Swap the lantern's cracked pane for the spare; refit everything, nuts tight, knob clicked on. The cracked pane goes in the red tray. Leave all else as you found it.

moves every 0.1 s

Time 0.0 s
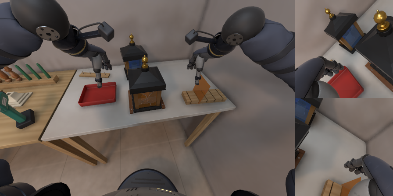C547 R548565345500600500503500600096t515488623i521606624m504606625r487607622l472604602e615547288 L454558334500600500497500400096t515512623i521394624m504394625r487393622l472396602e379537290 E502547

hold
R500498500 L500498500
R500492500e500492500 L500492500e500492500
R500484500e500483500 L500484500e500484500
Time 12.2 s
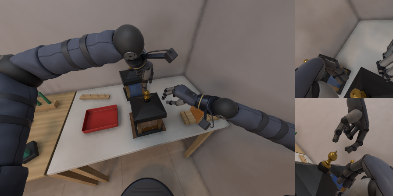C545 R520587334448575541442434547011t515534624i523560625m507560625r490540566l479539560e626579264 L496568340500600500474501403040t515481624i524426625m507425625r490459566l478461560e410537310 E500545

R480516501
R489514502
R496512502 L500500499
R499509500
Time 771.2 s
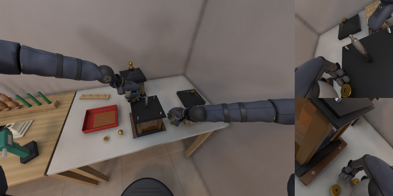C545 R538639337500600501455500589037t514521625i523572626m506573625r490541565l479539559e616553289 L478603350501600500421501439031t515476624i524431626m506430625r490460566l478461559e402515296 E500545

L500500499500480500500e536464494
L500500499499481501500e521482497
L500500500499480500500e504498500
L499500501500480500500e493509504
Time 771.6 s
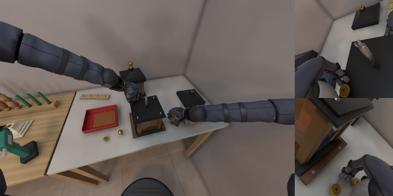C545 R537638337500600501455500589037t514521625i523572626m506573625r490541565l479539559e615553289 L477603350500600499441499419031t515476624i524431626m506430625r490460566l478461559e410506295 E500545

L499500501501480500500e489515506
L500499501501480500500e490517507
L501500500500470500500e494524513
L501500500499457500500e504528520
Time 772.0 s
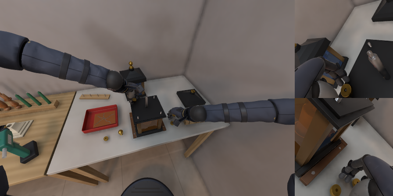C545 R537638337500600501455500589037t514521625i523572626m506573625r490541565l479539559e616553289 L478603350500600500472500404031t515476624i524431626m506430625r490460566l478461559e407513298 E500545

L500500500500449500500
L500500500500447500500
L501500500500447500500e547500516
L502500500499447501500
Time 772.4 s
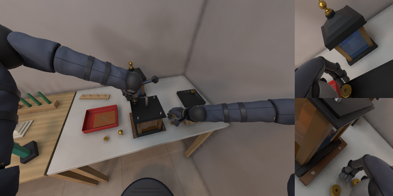C545 R537639337500600501455500589037t514521625i523572626m506573625r490541565l479539559e615553289 L477603350501600500546500411031t515476624i524431626m506430625r490460566l478461559e420518306 E500545

L501500499499447501500e537518516
L500501499499447500500
L499502499499447500500
L500500500499447500500t500498500i500504500m500503500e532512508
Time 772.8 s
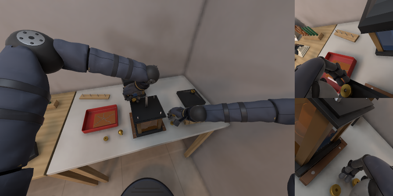C545 R538638337500600501455500589037t514521625i523572626m506573625r490541565l479539559e616553289 L477603350501600500595499470031t515476624i524431626m506430625r490460566l478461559e434525312 E500545

L501500499499447500500t500496500i500506500m500505500
L501500499500449500500m500505500
L500501500500465500500t500496500m500504500e511511503
L499500501500485500500t500499500i500503499m500501500
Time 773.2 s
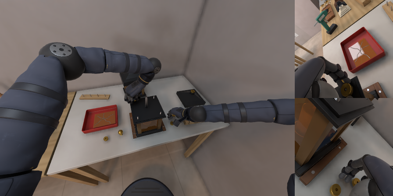C545 R537639337500600501455500589037t514521625i523572626m506573625r490541565l479539559e615553289 L478604350501600500593499537022t515472624i524435626m506435625r490460566l478461559e442531314 E500545

Lt501488497i499508498m500506498r500500499l501500499
Lt503479493i498512496m499510495r500500497l501500497
Li498510497
Lt502482495i498511497m500509497r500500497l501500497
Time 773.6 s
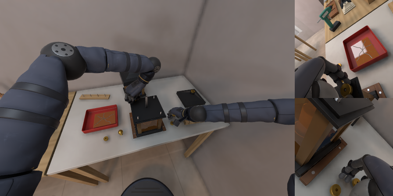C545 R537639337500600501455500589037t514521625i523572626m506573625r490541565l479539559e615553289 L478603350500600500592499539017t515470624i524437625m506437624r490460563l479461557e442531314 E500545

L500499499500509500500t501484495i499510497m500508497r500500497l501499498
L500499499500528500500t501485496m500507498l501499498
L500500500500545500500t501488497i499508498m500505498r500500497l500500498
L500499500500552500500t500491498i499506499m500504499l500500498e481481493
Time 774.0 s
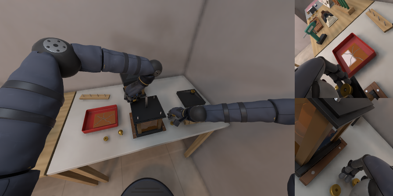C545 R537639337500600501455500589037t514521625i523572626m506573625r490541565l479539559e615553289 L477603350501600500600499504018t515470624i524438625m506437625r490460560l479460554e439528313 E500545

L500500500500553500500t500492498i499505499r500499497l500500498
L500500500500553500500t500494499m500503499l500499498e466493494
L500500500500552500500t500495499i499504499m500502499
L500500500500552500500t500497499i499503499r500498499l500499500
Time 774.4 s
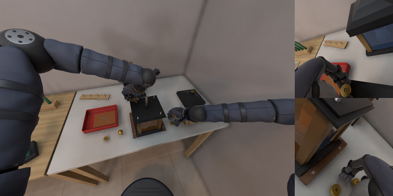C545 R537639337500600501455500589037t514521625i523572626m506573625r490541565l479539559e615553289 L478604350500600499574499432019t515471624i524438626m506437625r490459558l479460552e426523310 E500545

L500500500501552500500t500497499m500501499r500499501l500500501
L500500499501553499500t499498499i500502499r500500502l500500502e453501484
L500500499500553499500t500496499r500501503l500501503
L500500499500553500500t500492498i499504498m500503499
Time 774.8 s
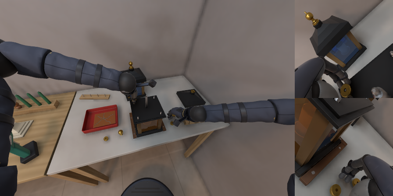C545 R537639337500600501455500589037t514521625i523572626m506573625r490541565l479539559e615553289 L478604350500600500505500400020t515472624i524437626m506437625r490459559l478460554e407524304 E500545

L500500500500549500500t500488497i499507498m500505498r499499500l501500500e464508483
L500500500500542499500t501482495i498510497m500509497r499499498l500499498
L500500500500537499500t501480493i498512496m500510496r500499497
L500500500500534500500t501482494i498511497m500509497l500499498
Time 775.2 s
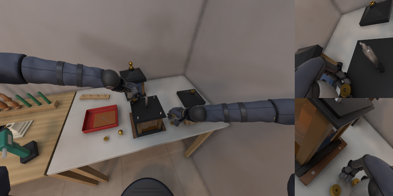C545 R538639337500600501455500589037t514521625i523572626m506573625r490541565l479539559e616553289 L478603350500600500443500418017t515470624i524438625m506437625r490458558l478459553e395527298 E500545

L500499501500533500500t501486496i499508498m500507498r500499498l500499498
L500499501500532499500t501487497m500506498e488528501
L501499500500533499500t500493499i499504499m500503499r500499498e487544504
L500500500500536500500t500494498i499503499m500502499r500500499e494552508
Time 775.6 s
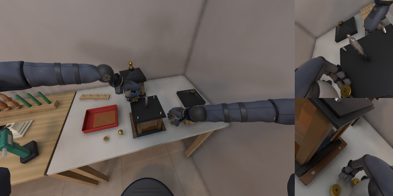C545 R538638337500600501455500589037t514521625i523572626m506573625r490541565l479539559e616553289 L478603350500600500412500453018t515472624i524439626m506438625r490457556l478458551e390538298 E500545

L500500500501540500500t500496499i500502500m501500500r500500501l501500501e504549511
L500500500501544500500i500502499r500501502l501501502
L500500500500549500500t499496499r500501503
L500500500500552500500t499497499r500501503l500501502
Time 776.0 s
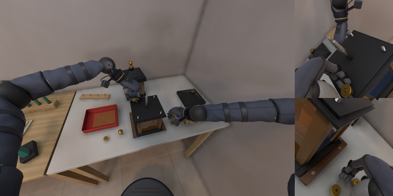C545 R538638337500600501455500589037t514521625i523572626m506573625r490541565l479539559e616552289 L478603350500600500401500514020t515472624i524437626m507436626r490458558l479459553e395553304 E500545

L500500500500553500500l500501502e543506524
L501500500501554501500t499494499i499504499m499503499
L501500500501554501500t500489497i499506498m499505498r500500499l501500500e552494521
L500500500501553501500t500486496i498508498m499506497r500499498l500499498
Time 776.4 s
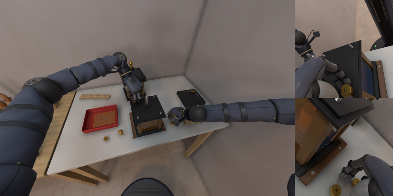C545 R538638337500600501455500589037t514521625i523572626m506573625r490541565l479539559e616553289 L478603350502600500440501580019t515472624i524438625m506437625r490458560l478460554e414555313 E500545

L500500500501553502500i499507498m500505498r500499497e549492512
L501500500501554502500l500499498e548486509
L501499500501554502500t500488497r499499498l500499498e543475505
L501499500501544502500t500493498i499504499m500503499r500500499l500500499e531475501
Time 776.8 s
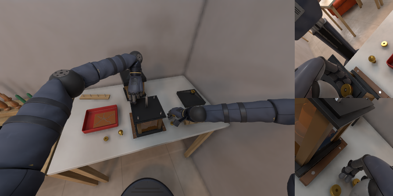C545 R537639337500600501455500589037t514521625i523572626m506573625r490541565l479539559e616553289 L478604350502600500513500599018t516471624i524438625m506438625r490457557l478459552e433550317 E500545

L500499500501523502500t500499500i499500500m500501500r500500501l500500501
L500500500t499501500i499499500m500499500
L500500500501501501500t499502500i500498500m500497500
Lt499503500i500497500m500496500
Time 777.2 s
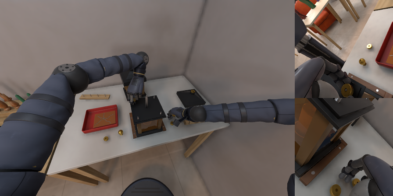C545 R538639337500600501455500589037t514521625i523572626m506573625r490541565l479539559e616553289 L478604350501600499533500595022t516473624i524436626m506437625r490457558l478459553e437546317 E500545

Lt499504500i500496500m500496500
Lt499503500i500495500m500496500r500501501l500501501
L499500501t499501500m500497500r500500502
Lr500500502l501502503
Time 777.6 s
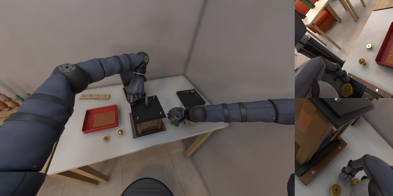C545 R537639337500600501455500589037t514521625i523572626m506573625r490541565l479539559e615553289 L478604350501600500533500594030t515476624i524431626m506432625r490458559l478459553e437546317 E500545

Lm500499500r500503504l501501503
L500500500500490500500m500499500r500502504
L500500499500470500500r500501504l500500502e484502499
L499500500500454500500r500499503l500500502
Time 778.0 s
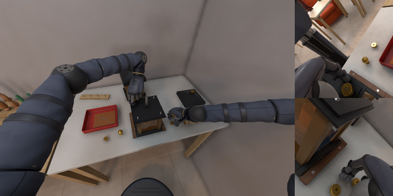C545 R537639337500600501455500589037t514521625i523572626m506573625r490541565l479539559e615553289 L478604350500600500514500599031t515476624i524430626m506430625r490460563l478460557e434547317 E500545

L498500500500448500500r500500502e462501495
L499500500499447499500r500500502l500500502
L499499499500447499500e450499488
L500499499500447499500l501500501e448495483
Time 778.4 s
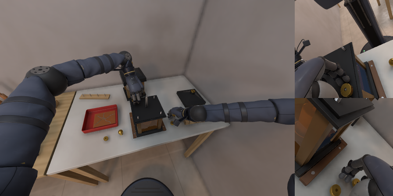C545 R538638337500600501455500589037t514521625i523572626m506573625r490541565l479539559e616552289 L478603350500600500450500586031t515476624i524430626m506430625r490460566l478461559e417547313 E500545

L500499499500446499500
L499500500500446499500e454489477
L499500500500447499500
L500499499500449499500e471474477
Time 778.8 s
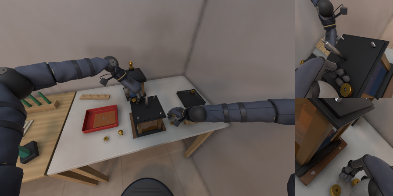C545 R538639337500600501455500589037t514521625i523572626m506573625r490541565l479539559e616553289 L478604350499600500403499526031t515476624i524430626m506430625r490460566l479460559e398543305 E500545

L501499499500454499500
L501498499501458499500
L500499499501466499500e505460489
L501499499500475499500
